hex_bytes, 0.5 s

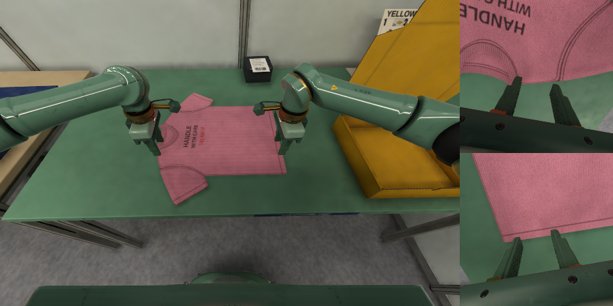R 159 440 347, 0 100 0, -7 1 100, 44. L -224 437 341, 0 100 -1, 7 -1 -100, 44. Base. Head 0 54. Camera 502, 0 81 58, 100 0 0

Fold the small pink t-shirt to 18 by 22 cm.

8058059B07EE7FC8769998038099B9814803875999800800800800800
